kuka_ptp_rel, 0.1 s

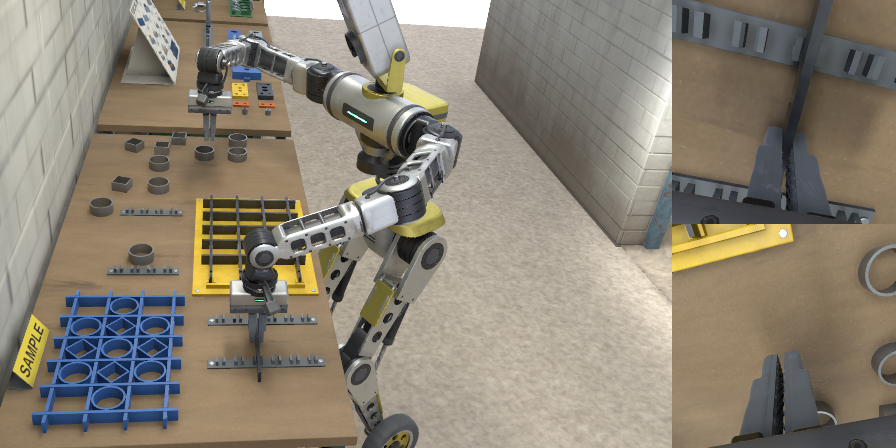R joints 86 84 -74 125 -83 100 -19, 325 -345 152, 0 0 -100, 87 -49 0, 4. L joints 93 34 -112 59 -77 73 82, 570 289 19, 0 0 -100, 87 -49 0, 5. Torso joints 399. Base. Camera 1223 1248 975, -56 -65 -51, -79 61 10

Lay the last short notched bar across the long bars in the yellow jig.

R: GRIP(6.8)
L: PTP_REL {A1 0.52, A2 0.17, A3 0.06, A4 0.32, A5 0.05, A6 0.46, A7 0.12}
L: GRIP(0.0)
